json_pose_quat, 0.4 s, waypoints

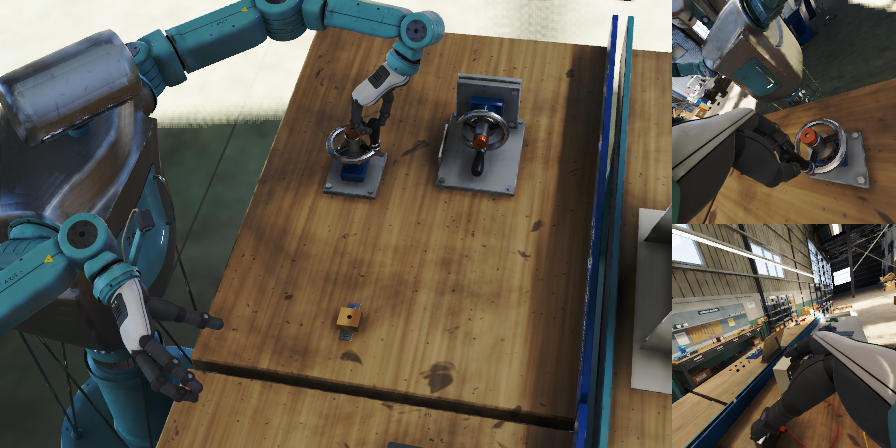R 452 -425 440, 87 -2 -49, 8 -98 18, 96, tips 15 -12 123, 21 106 124, 4 106 125. L 511 322 162, 1 -1 -100, 77 64 0, 17, tips 16 -30 124, 24 -62 126, 7 -62 125. Base. Camera 852 -1076 1507, -20 63 -75, 97 22 -7
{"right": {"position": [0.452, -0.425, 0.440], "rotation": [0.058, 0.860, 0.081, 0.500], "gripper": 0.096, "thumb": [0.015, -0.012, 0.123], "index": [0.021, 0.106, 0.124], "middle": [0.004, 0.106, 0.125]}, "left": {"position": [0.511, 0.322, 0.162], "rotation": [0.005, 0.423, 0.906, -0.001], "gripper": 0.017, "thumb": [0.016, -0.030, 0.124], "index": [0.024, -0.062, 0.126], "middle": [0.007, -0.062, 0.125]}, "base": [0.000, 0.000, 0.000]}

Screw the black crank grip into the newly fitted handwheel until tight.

{"right": {"position": [0.452, -0.426, 0.440], "rotation": [0.057, 0.860, 0.081, 0.500]}, "left": {"position": [0.511, 0.320, 0.163], "rotation": [-0.003, 0.672, 0.740, 0.001], "gripper": 0.002, "thumb": [0.016, -0.049, 0.118], "index": [0.022, -0.051, 0.122], "middle": [0.006, -0.054, 0.122]}}
